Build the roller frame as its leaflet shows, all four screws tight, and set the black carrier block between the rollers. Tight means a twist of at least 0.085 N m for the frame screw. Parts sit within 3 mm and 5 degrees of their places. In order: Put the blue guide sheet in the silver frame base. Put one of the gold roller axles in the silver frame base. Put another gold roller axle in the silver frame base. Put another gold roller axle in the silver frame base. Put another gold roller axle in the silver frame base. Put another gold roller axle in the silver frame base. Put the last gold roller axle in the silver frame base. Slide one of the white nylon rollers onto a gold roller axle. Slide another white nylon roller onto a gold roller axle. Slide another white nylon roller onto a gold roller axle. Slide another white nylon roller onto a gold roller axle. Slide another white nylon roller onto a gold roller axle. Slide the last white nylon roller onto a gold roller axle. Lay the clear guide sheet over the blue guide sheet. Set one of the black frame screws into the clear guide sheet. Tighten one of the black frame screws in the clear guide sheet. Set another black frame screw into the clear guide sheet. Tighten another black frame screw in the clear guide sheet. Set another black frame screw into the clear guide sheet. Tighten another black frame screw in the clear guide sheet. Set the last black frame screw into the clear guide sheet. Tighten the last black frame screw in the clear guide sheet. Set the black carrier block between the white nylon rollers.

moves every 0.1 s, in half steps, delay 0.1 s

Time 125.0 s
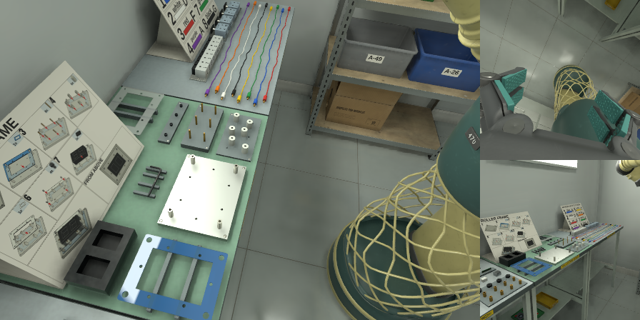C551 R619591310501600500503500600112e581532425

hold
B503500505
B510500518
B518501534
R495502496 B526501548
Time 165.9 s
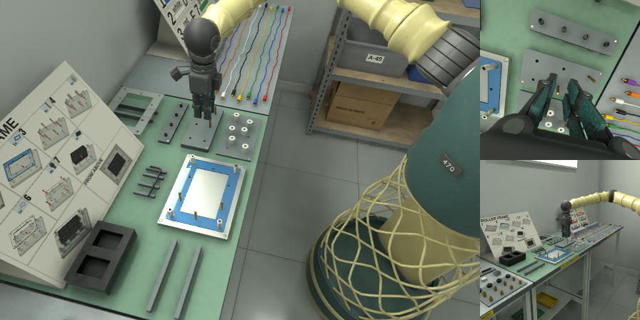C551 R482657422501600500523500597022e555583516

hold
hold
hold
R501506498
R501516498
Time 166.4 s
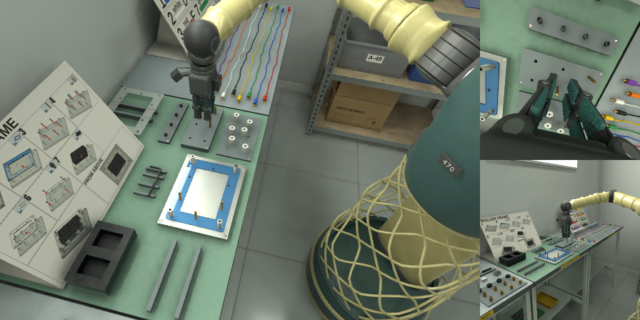C551 R482659422501600500523500597022e554583516

R500524500
R500526500
R502522501
R503514499
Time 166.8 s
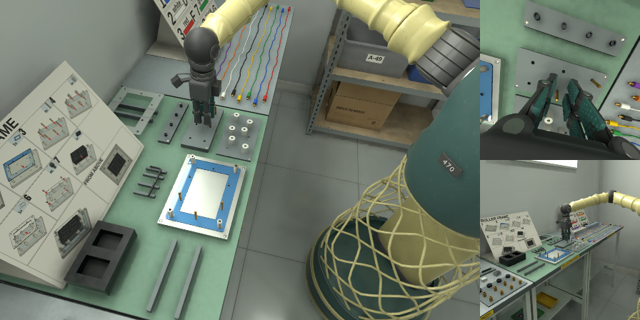C551 R482664422501600500523499597022e554585516

R501506498
hold
hold
R501498498500500500478
hold
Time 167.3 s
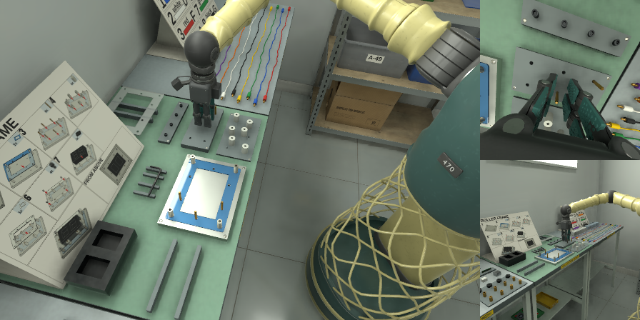C551 R482665422501600500523500597022e554585516

hold
hold
hold
hold
R500486500
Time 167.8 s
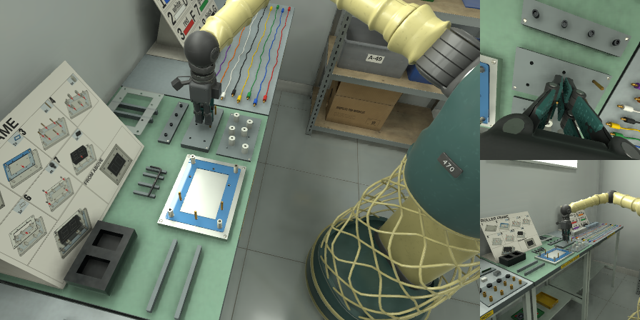C551 R482665422501600500523500597004e554585516

R500470500
R503450499
R505438493
R510438467
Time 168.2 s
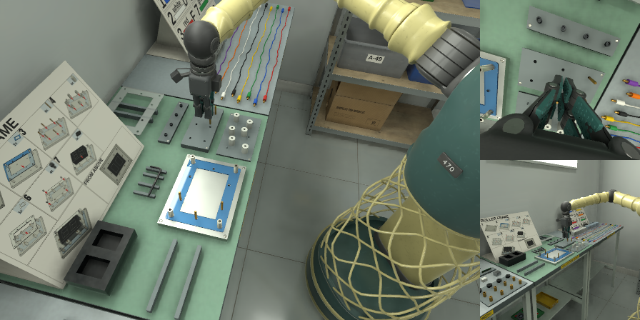C551 R482655422501600500523500597004e555582516

R518452438
R524474414e464476458
R528492401500500500500
R529500397
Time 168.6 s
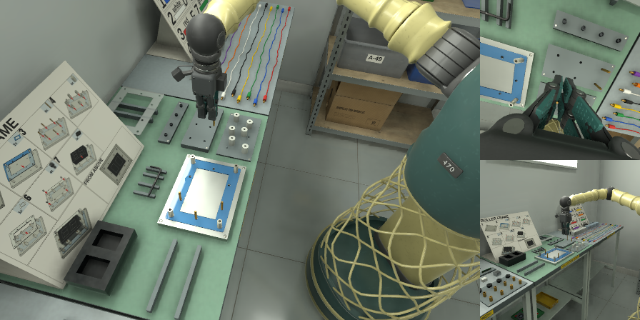C551 R487649405501600501523499597004e547576507

R529498397
R531498398
R531500398
R530504400e457484429
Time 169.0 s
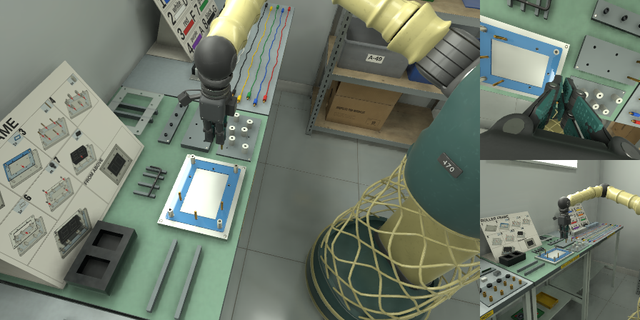C551 R494648382501600501523499597004e537570492

R527512407
R519532436
R509552469
R502548490
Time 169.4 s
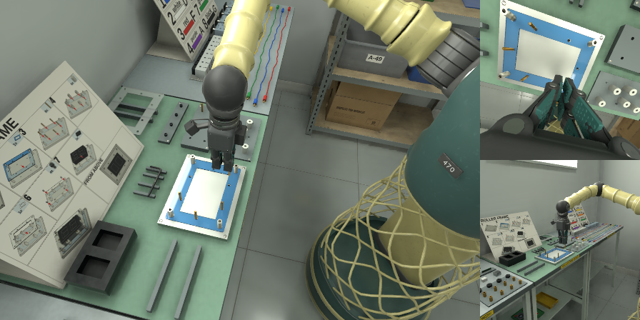C551 R498655367501600501523499597004e530569480

R500532500
R500514500
hold
hold
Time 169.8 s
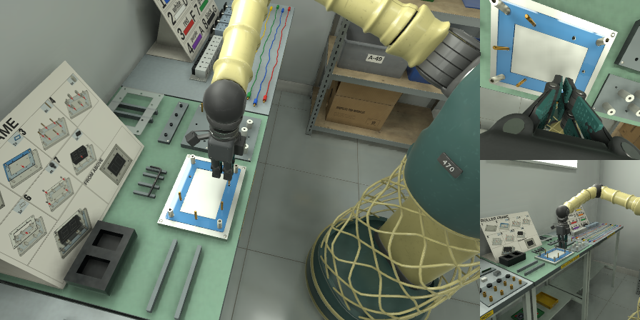C551 R498660367501600500523500597004e529571479

hold
R502502501
R503504499
R503506499
R500508500
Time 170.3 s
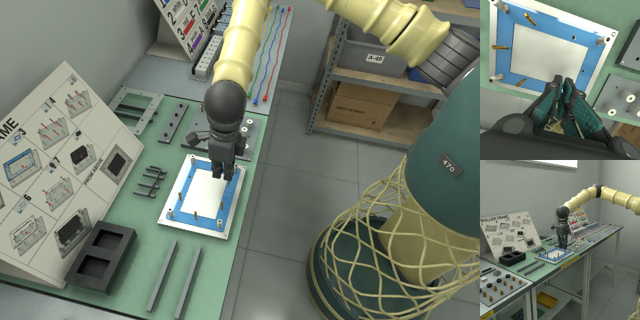C551 R498661367501600500523500597004e529571479

R500510500
R500508500
R501508498
R501508498
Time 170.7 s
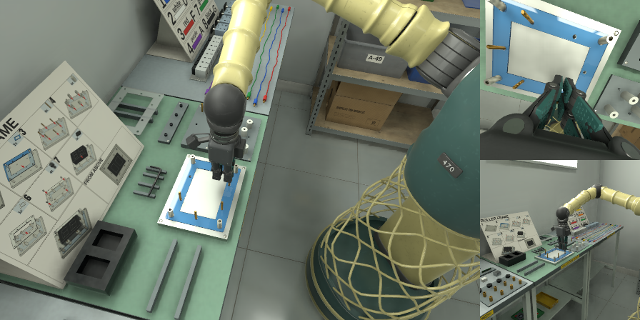C551 R498663367501600500523500597004e529572479

R502510501
R500508500
R500506500
hold
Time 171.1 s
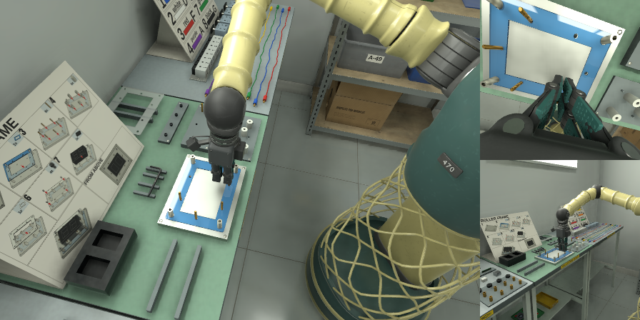C551 R498665367501600500523500597004e528573479

hold
hold
R503498499500500500516
hold
hold
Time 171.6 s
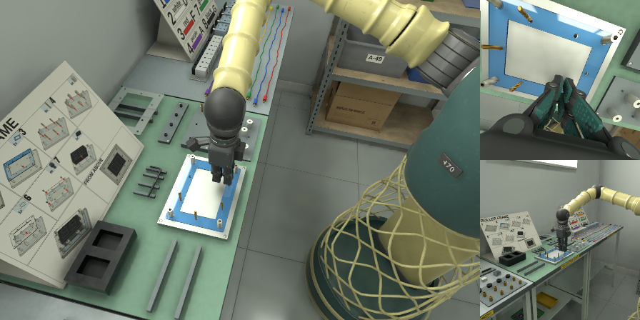C551 R498665367501600500523500597010e528573479

R500500500
hold
hold
hold
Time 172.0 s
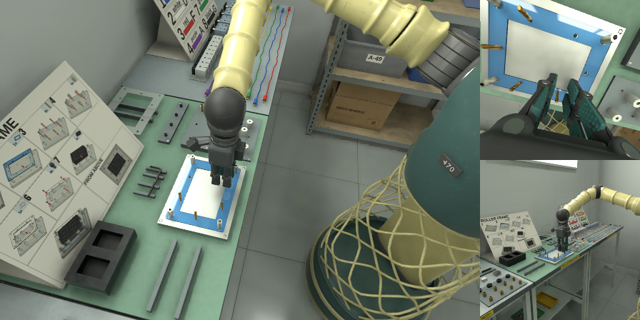C551 R498665367501600500523500597022e528573479

R501484498
R499466502
R493456525
R485456550
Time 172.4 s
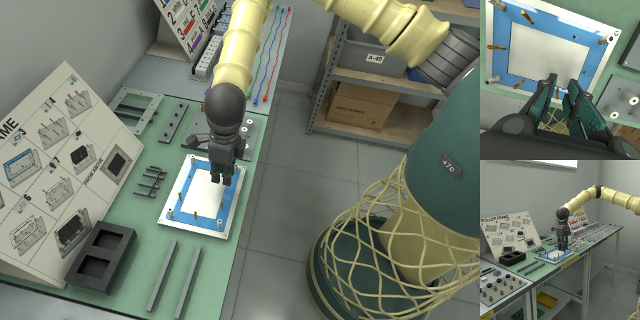C551 R498660368501600500523500597022e531571481

R475472577e537508566
R470492594e540526574
R467500601
R467500601
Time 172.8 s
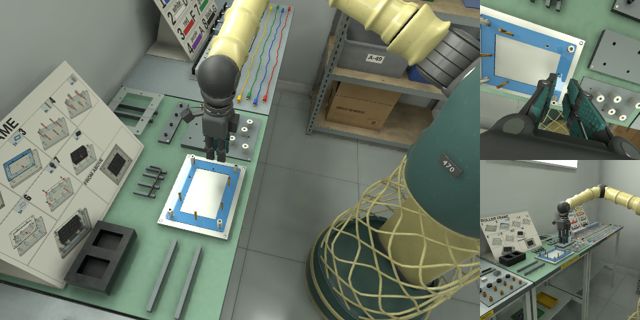C551 R492655386501600499523500597022e539575497

R467498601
R467498601
R466500603
R469500602
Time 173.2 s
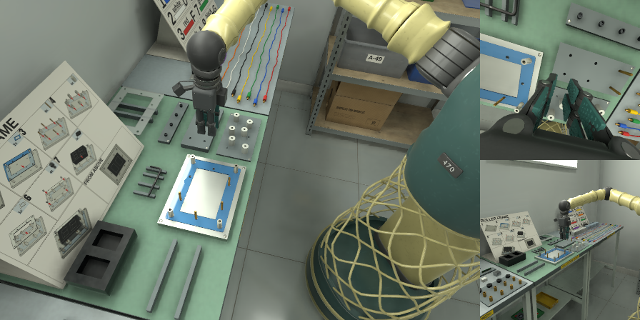C551 R485655406501600499523501597022e547578508

R470498600
R469500596
R471500586
R476502570
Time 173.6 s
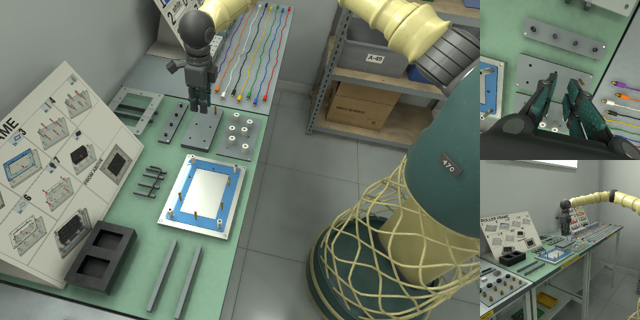C551 R478655429501600499523501597022e557583519

R486510542
R495518517
R499512502
hold
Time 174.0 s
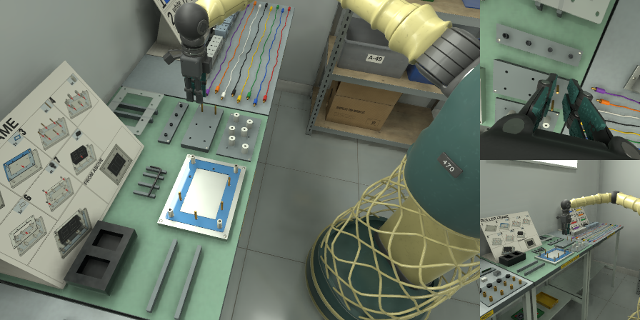C551 R475658440501600500523500597022e561586522

hold
hold
R501500498
R502500496
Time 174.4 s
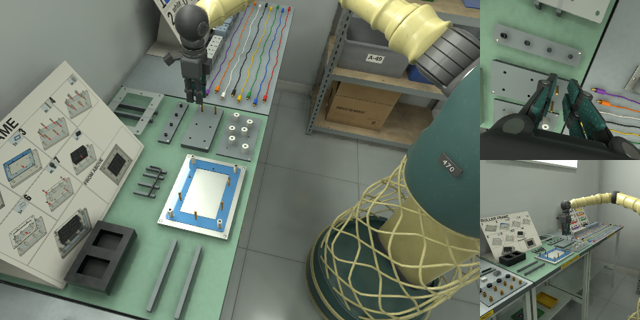C551 R475658440501600500523500597022e561586522

R502500496
hold
hold
R500506500e501510503
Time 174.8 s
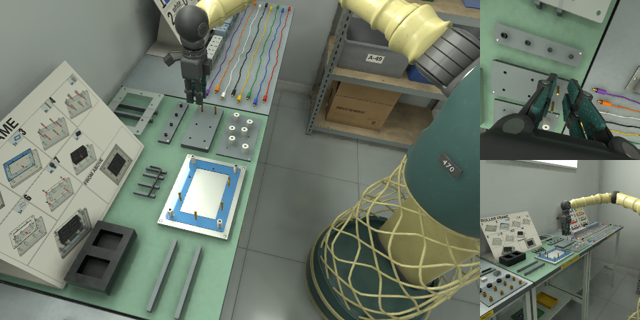C551 R475658440501600500523500597022e561586522

R500516500
R500524500
R501524498
R501520498
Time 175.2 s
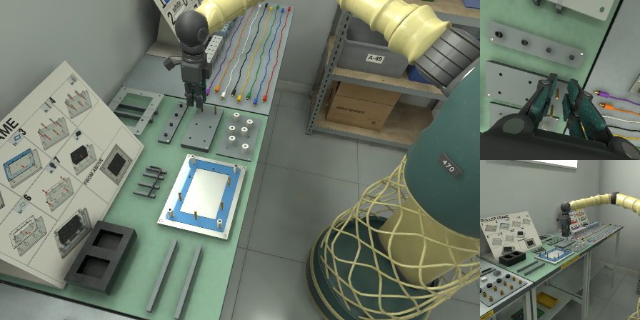C551 R475663440501600500523500597022e560588522

R501514498
R501506498
hold
R501498498500500500478
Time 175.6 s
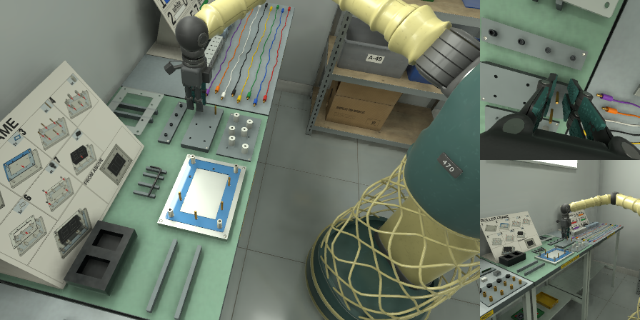C551 R475665440501600500523500597022e560588522

hold
hold
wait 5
R502498501
hold
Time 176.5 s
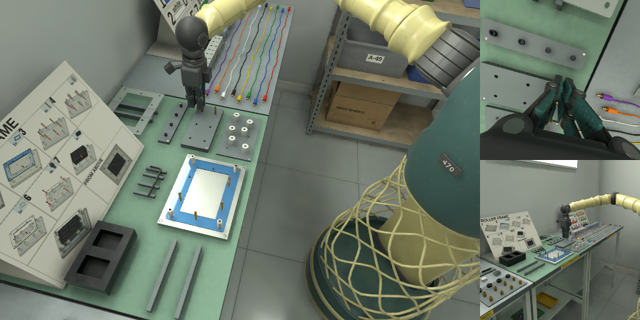C551 R474665440501600500523500597004e560588522

hold
R501498498
hold
R501496498
R501486498
R501472498
